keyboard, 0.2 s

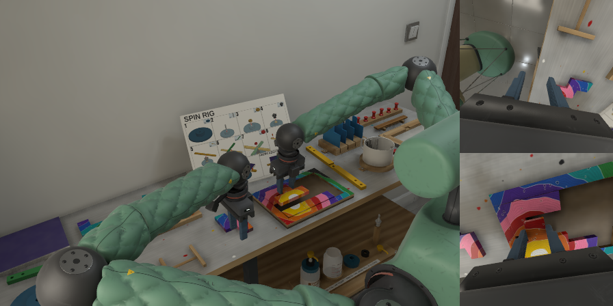R 131 827 1178, -6 99 11, 86 0 51, 38. L -33 777 912, 0 100 0, -51 0 86, 45. Base. Camera 889, -4 50 87, 100 7 0

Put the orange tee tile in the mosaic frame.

R> f7 x10 L> x1
